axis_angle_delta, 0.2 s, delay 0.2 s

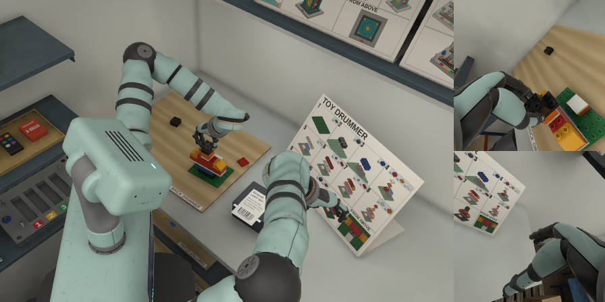R 461 86 326, 0 0 -100, 100 0 0, 81, tips 13 -10 103, 18 89 104, 3 90 105. L 232 504 152, 1 0 -100, 75 -67 0, 26, tips 13 -20 104, 17 -58 105, 3 -58 105. Base. Camera 194 -455 1140, 7 68 -73, 100 -9 1

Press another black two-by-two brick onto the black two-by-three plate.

right position: 0.0 0.0 0.0
left position: -0.1 -0.1 -1.1; rotation: -0.93 0.28 -0.24 0.1; gripper: 1.1; thumb: 0.1 -2.3 -0.7; index: 0.0 1.6 -0.5; middle: 0.0 0.8 -0.3
base: 0.0 0.0 0.0
